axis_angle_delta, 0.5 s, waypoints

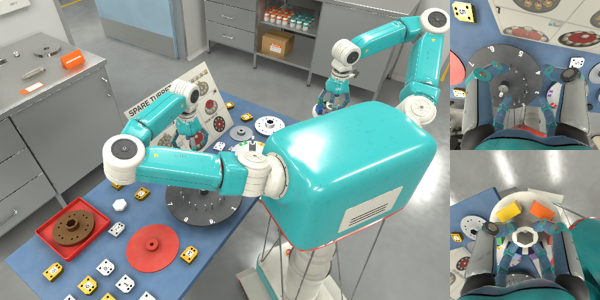R 286 -184 201, -1 0 -100, -82 57 0, 34, tips 0 -24 123, 24 0 122, 0 24 122, -23 0 122. L 344 349 167, 1 1 -100, 100 -10 1, 70, tips 0 42 123, 42 0 123, 0 -42 123, -42 0 123. Base. Camera -421 544 908, 66 -28 -70, -40 -91 -2

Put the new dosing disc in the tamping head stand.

right position: 0.0 0.0 0.2; gripper: 1.9; thumb: 0.0 2.6 -1.3; index: -3.9 0.2 -2.8; middle: 0.3 -3.7 -2.8; ring: 3.6 0.2 -2.4
left position: 6.2 -19.2 -0.9; rotation: -0.07 0.02 -1.00 11.4; gripper: 7.1; thumb: 0.0 0.0 0.0; index: 0.0 0.0 0.0; middle: 0.0 0.0 0.0; ring: -0.1 0.0 0.0
base: 0.0 0.0 0.0
